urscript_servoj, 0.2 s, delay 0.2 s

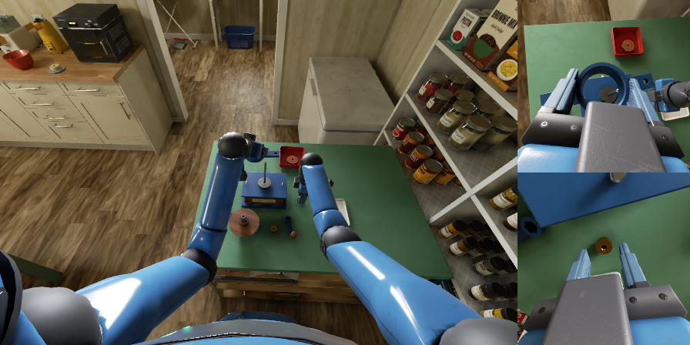R joints -7 33 55 0 -87 -80, 621 -152 49, 0 0 -100, 100 -5 0, 46. L joints -16 22 108 0 -85 0, 653 53 300, 67 -19 -71, -28 -96 0, 74. Torso joints 845. Base. Camera 107 6 864, 61 4 -79, 6 -100 0
servoj([-0.1159, 0.5726, 0.9533, 0.0010, -1.5233, -1.4000]) # right
rq_move(131) # right
servoj([-0.2780, 0.3809, 1.8790, 0.0011, -1.4813, -0.0042]) # left
rq_move(55) # left
set_torso([0.845])
set_base([0.000, 0.000, 0.0000])

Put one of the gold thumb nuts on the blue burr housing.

servoj([-0.1178, 0.5698, 0.9595, 0.0002, -1.5263, -1.3980]) # right
servoj([-0.3349, 0.3684, 1.8333, 0.0000, -1.4156, -0.0056]) # left
rq_move(93) # left
set_base([0.000, 0.000, -0.0001])
